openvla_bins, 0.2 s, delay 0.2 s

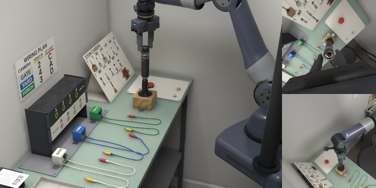R 17 -192 1666, 0 87 48, 76 -32 57, 44. Camera 912, 0 -87 -49

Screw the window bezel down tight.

128 128 128 128 128 128 71
